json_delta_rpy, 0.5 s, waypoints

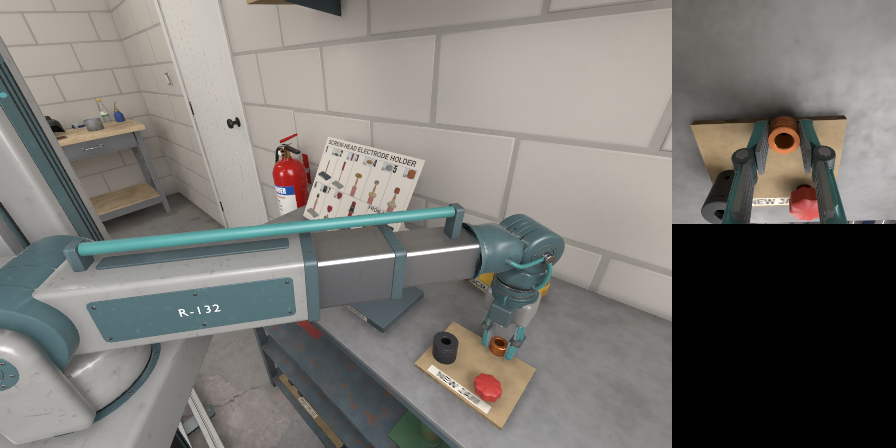R 684 98 828, 0 0 -100, 64 -77 0, 29. Base. Camera 404 -276 1336, -1 87 -50, 100 -4 -9

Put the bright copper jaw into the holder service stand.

{"arm": {"position": {"x": -21.1, "y": 19.0, "z": 162.1}, "rotation": {"roll": 0.0, "pitch": 0.1, "yaw": 0.0}, "grip": 0.01}, "base": {"forward": -0.1, "left": 0.1, "turn_left": 0.0}}
